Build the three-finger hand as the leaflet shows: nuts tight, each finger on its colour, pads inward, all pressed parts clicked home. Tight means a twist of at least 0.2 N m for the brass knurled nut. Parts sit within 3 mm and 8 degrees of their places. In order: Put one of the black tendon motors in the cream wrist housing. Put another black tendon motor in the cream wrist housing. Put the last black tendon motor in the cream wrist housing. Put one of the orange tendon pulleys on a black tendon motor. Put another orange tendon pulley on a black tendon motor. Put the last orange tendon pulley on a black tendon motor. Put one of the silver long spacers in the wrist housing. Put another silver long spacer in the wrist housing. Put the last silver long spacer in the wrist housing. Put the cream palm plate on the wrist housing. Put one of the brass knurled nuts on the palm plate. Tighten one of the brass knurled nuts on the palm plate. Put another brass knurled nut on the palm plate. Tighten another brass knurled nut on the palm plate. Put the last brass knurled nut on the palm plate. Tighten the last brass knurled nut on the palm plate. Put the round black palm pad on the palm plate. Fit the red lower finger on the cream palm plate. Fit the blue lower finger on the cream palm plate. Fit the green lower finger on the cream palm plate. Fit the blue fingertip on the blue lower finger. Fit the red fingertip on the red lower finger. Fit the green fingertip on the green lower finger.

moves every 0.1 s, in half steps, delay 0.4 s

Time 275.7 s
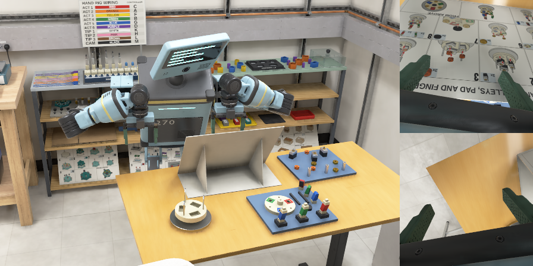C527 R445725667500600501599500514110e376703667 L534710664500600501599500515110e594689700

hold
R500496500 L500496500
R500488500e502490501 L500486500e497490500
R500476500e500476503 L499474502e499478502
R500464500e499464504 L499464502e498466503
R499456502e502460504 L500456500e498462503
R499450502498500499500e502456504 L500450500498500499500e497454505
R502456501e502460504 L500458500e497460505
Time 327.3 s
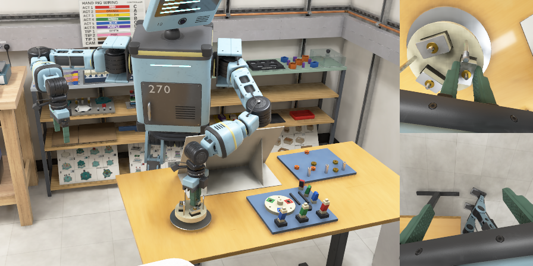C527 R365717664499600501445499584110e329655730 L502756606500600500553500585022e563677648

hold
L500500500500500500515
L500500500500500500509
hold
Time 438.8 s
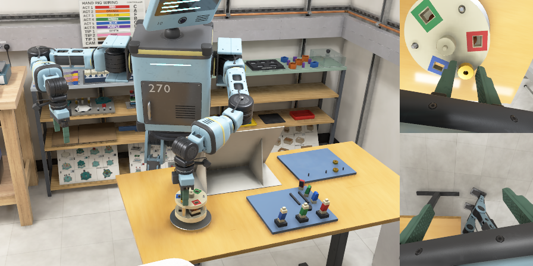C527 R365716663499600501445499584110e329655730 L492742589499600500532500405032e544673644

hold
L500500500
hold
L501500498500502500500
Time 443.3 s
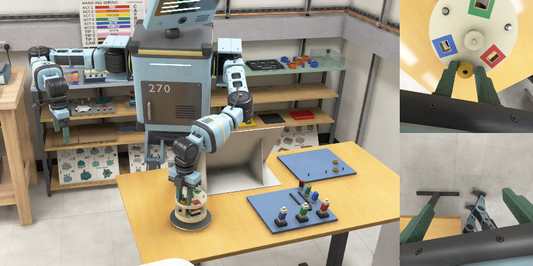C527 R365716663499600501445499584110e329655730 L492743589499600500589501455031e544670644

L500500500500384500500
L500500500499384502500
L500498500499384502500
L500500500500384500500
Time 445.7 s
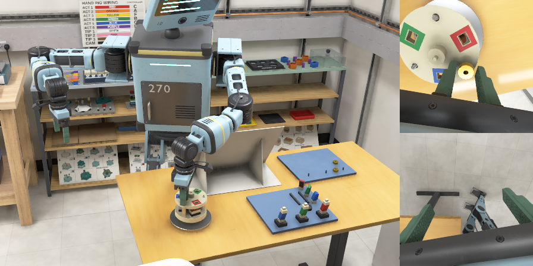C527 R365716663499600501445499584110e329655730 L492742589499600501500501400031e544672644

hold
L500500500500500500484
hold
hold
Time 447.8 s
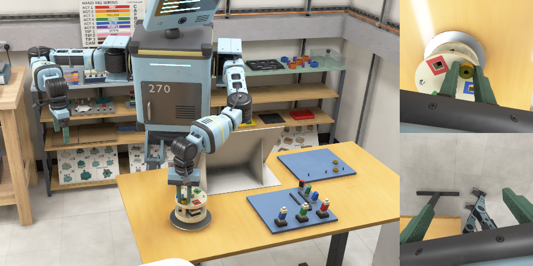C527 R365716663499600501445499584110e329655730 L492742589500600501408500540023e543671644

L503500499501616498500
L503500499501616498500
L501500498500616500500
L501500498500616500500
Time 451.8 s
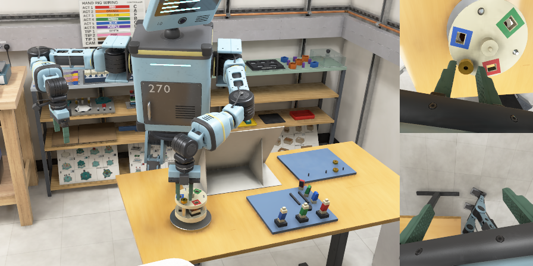C527 R365716663499600501445499584110e329655730 L495735590500600500600500502033e550665643

L606482553502470501500
L606482553502468501500
L605482554501468498500
L605482554501468498500e588482570
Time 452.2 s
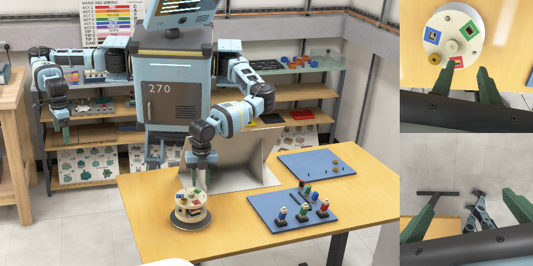C527 R365716663499600501445499584110e329655730 L512727599500600499598501519037e574661650

L606486553502468501500e581484577
L606488553502468501500
L608488554501468498500
L608494554503470499500
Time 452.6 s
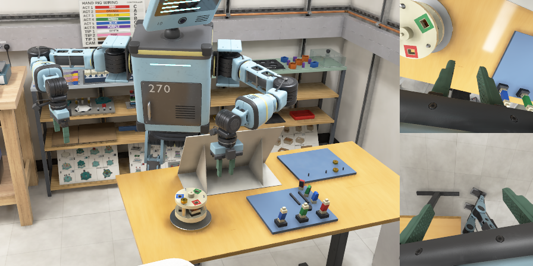C527 R365716663499600501445499584110e329655730 L535723610500600499591500541037e595658664

L606492553502470501500
L606492553500470500500
L606494550500468500500
L608498551501468498500
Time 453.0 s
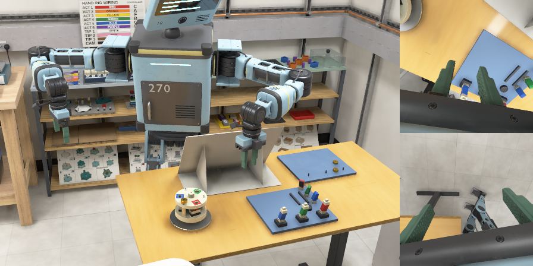C527 R365717663499600501445499584110e329655730 L558721622500600499579500562037e610656683

L608500551501468498500
L606500553500470500500
L606502553500470500500
L605506554500468500500
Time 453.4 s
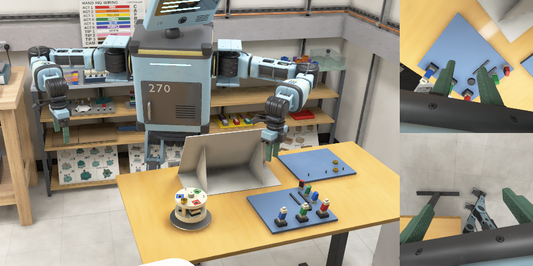C527 R365716663499600501445499584110e329655730 L581719633499600499562501579037e619656703

L605510554501468498500e506502568
L603516558503468499500e500504562
L599522557500470500500e498504558
L597530561500470500500
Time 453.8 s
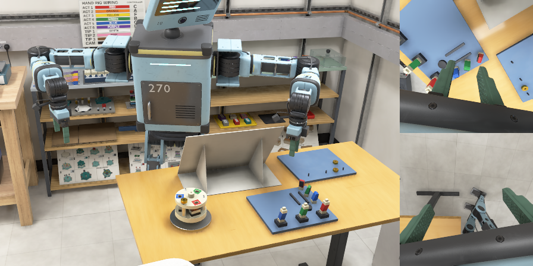C527 R365716663499600501445499584110e329655730 L607720645499600499539501592037e622654721

L593538563500470500500
L586548566500472500500
L582556565500472500500
L573566567501474498500e497504519
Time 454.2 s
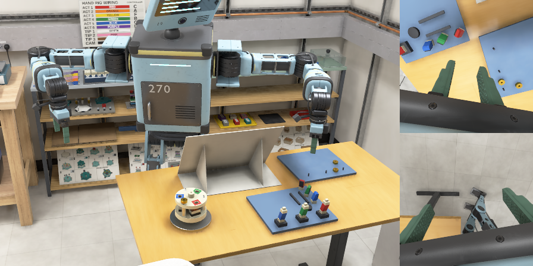C527 R365716663499600501445499584110e329655730 L629724658500600500516500599037e621655734

L566572567501476498500e496508517
L563574565498476499500
L559572560498478499500
L540562541500484500500
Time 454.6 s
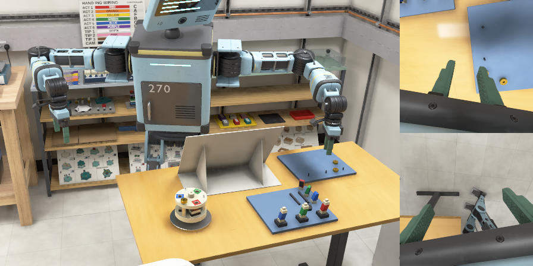C527 R365716663499600501445499584110e329655730 L647736672499600500496500600037e621655740

L522546521
L507524507501498498500
hold
hold
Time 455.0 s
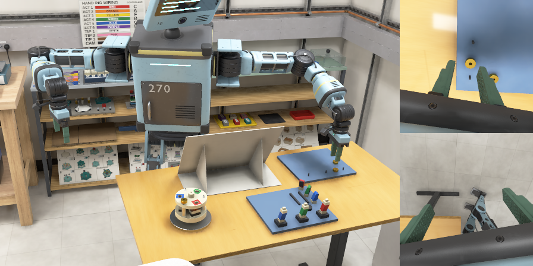C527 R365716663499600501445499584110e329655730 L658750684500600500481500598037e621657739

L500500500
L500502500500496500500
L500504500500484500500
L500508500500468500500
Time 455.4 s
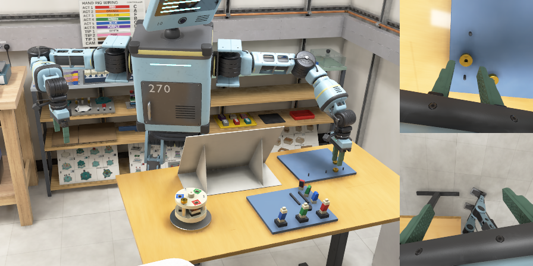C527 R365716663499600501445499584110e329655730 L660755685500600500479500598037e621657737

L500514500499444502500
L501520498497424501500e501506491
L501522498498418499500e502510489
L501522498500426500500e502506482
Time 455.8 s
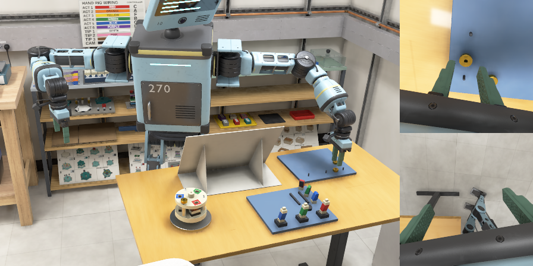C527 R365716663499600501445499584110e329655730 L660755686500600500471500596037e621657736

L500530500500450500500e502500471
L500534500500476500500e503500466
L500522500
L500508500500498500500
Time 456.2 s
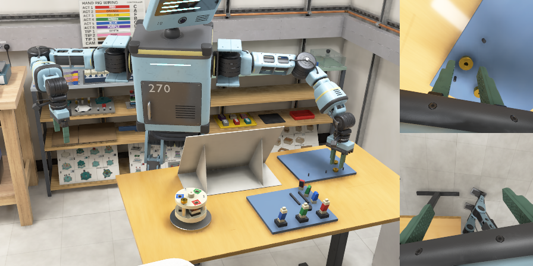C527 R365716663499600501445499584110e329655730 L660759685500600500426500567037e621658733

hold
hold
L500500500500500500478
hold
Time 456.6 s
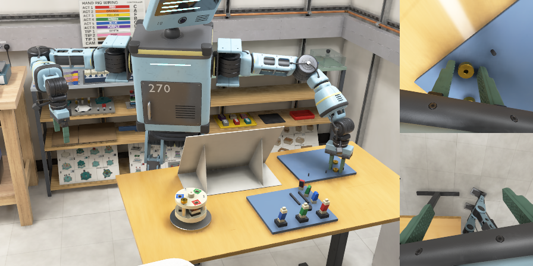C527 R365716663499600501445499584110e329655730 L660765685500600500415500553037e622658728

hold
hold
L500496500
L498478499
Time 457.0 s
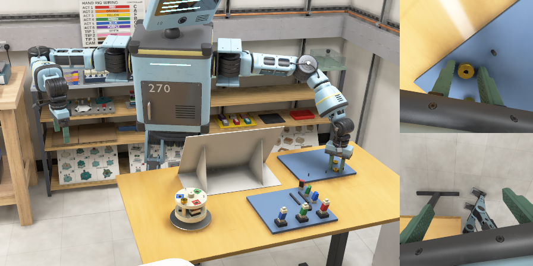C527 R365716663499600501445499584110e329655730 L660765686500600500415500552024e622658728

L496456495
L484428480500496500500
L470410459500492500500
L457406441500490500500
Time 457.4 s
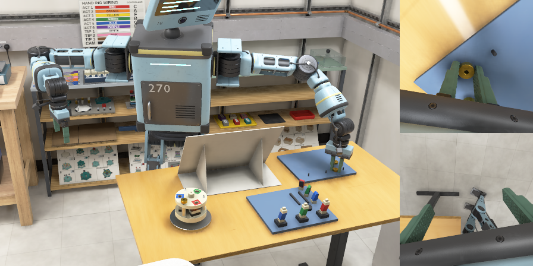C527 R365716663499600501445499584110e329655730 L660763685500600500415500553023e622658730

L449412431500488500500
L441418426502486501500
L435422424502484501500e502506482
L427430426500484500500
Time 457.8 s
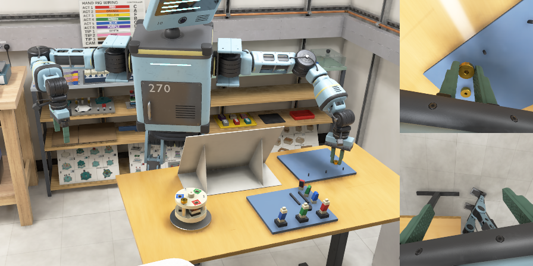C527 R365716663499600501445499584110e329655730 L656748679500600499413501549023e621654737

L417440427499482502500
L406456432499482502500
L398466433500482500500
L394474436500482500500
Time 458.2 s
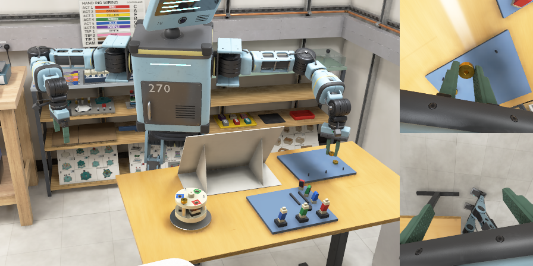C527 R365716663499600501445499584110e329655730 L640729661501600500408501538023e621654734

L392480439500482500500
L390488445501480503500
L386494447501480503500
L386498447500482500500
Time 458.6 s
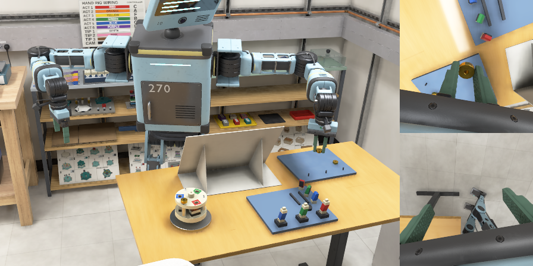C527 R365716663499600501445499584110e329655730 L622721649501600500404501527023e622654724

L385500449500482500500
L384502451499480502500e476504415
L382504454499480502500
L383504457500482500500
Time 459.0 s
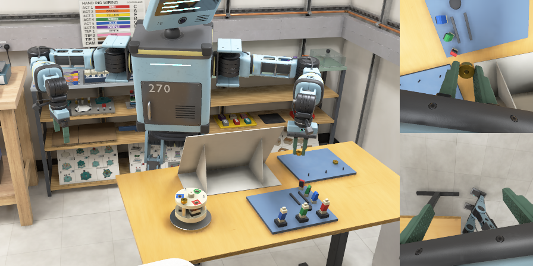C527 R365716663499600501445499584110e329655730 L594719635500600500401500511023e620656708

L381508458500482500500
L382512461499482502500
L380514465499482502500
L380514467500480500500e433508416
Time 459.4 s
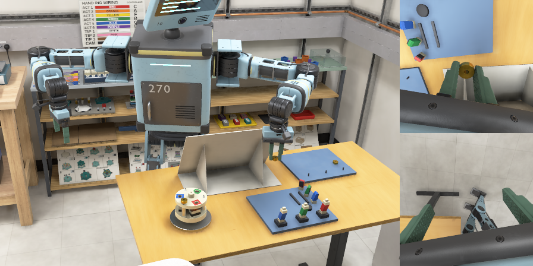C527 R365716663499600501445499584110e329655730 L572719627500600500400500499023e613657689

L379516469500480500500e424506419
L380520472500482500500
L378524478499482502500
L379526481499482502500
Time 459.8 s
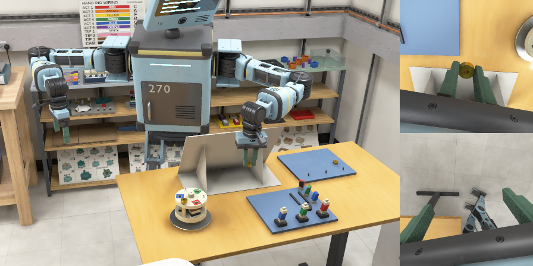C527 R365716663499600501445499584110e329655730 L546722619500600501401500485023e600660669

L382524480499482502500
L383526481500482500500
L392530482500484500500
L422532487497490501500
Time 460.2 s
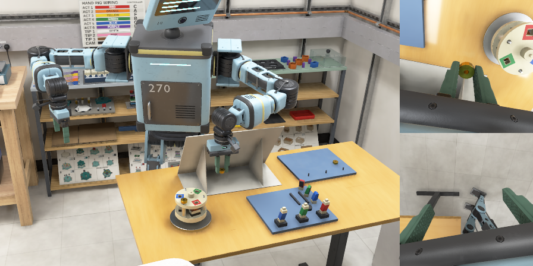C527 R365717663499600501445499584110e329655730 L520727613500600501404500471023e581664655

L457530493497494501500
L483520496
hold
hold
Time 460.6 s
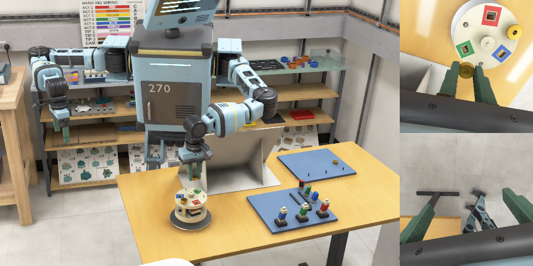C527 R365717663499600501445499584110e329655730 L495734609500600501409501459023e562669647

hold
L500502500
L501506503
L501512503
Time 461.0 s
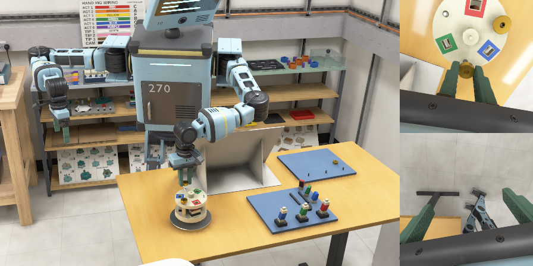C527 R365716663499600501445499584110e329655730 L492736609500600500409500458023e559670646

L502512501
L502512501
L500510500
L500510500
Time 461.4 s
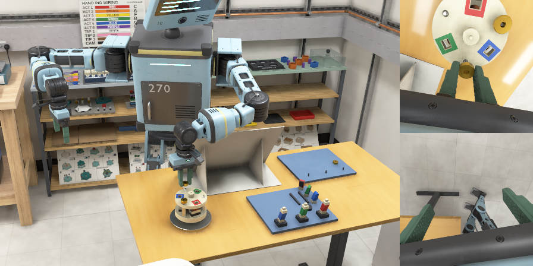C527 R365716663499600501445499584110e329655730 L492738609500600500409500458023e559671646

L500508500
L500510500
L500510500e499498497
L500510500
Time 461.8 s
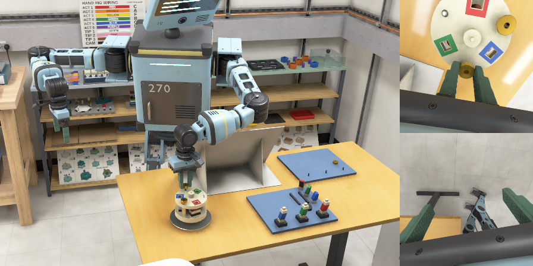C527 R365716663499600501445499584110e329655730 L492740609500600500409500458023e559672647

L500510500
L500500500
hold
hold
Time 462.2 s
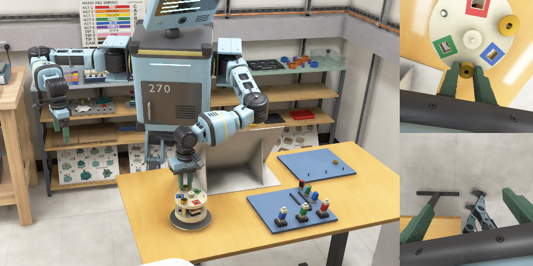C527 R365716663499600501445499584110e329655730 L493741609500600500409500458023e559672646

hold
hold
hold
L500500500502544501500
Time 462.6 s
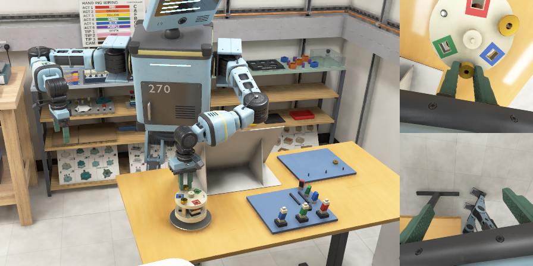C527 R365716663499600501445499584110e329655730 L493741609500600500409500458023e559672646

L500500500502590501500
L500500500500608500500
L500500500498608499500
L500500500499608497500
L500500500501608498500
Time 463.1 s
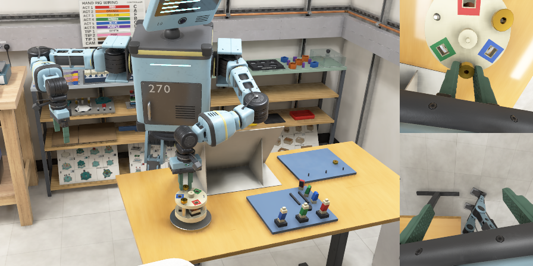C527 R365716663499600501445499584110e329655730 L493741609500600501400500499023e559671646

L500500500501608498500
L500500500500608500500
L500500500500608500500
L498500499501608498500
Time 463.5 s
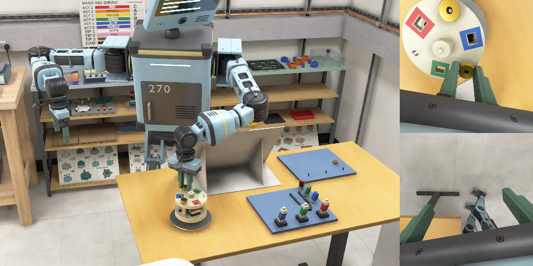C527 R365716663499600501445499584110e329655730 L493741609501600500430500571023e559670646

L498500499501608498500
L498500499500608500500
L498500499500608500500e498488499
L498500499500608500500
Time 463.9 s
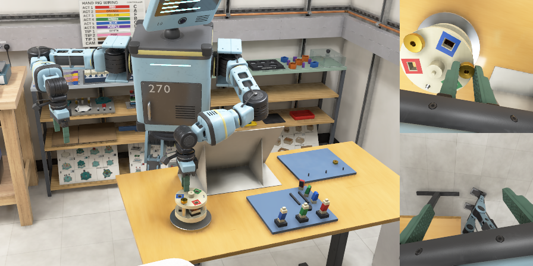C527 R365716663499600501445499584110e329655730 L493741609501600500503500600023e559669646

L498500499500608500500
L498500499500604500500
L498500499500580500500
L498500499500552500500
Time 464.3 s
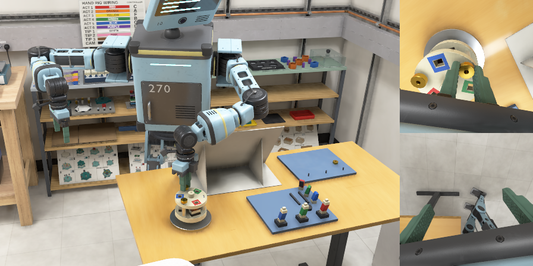C527 R365716663499600501445499584110e329655730 L493741609500600500575500567023e558667645

L498500499500538500500
L498500499498536499500
L498500499498536499500
L498500499501540498500
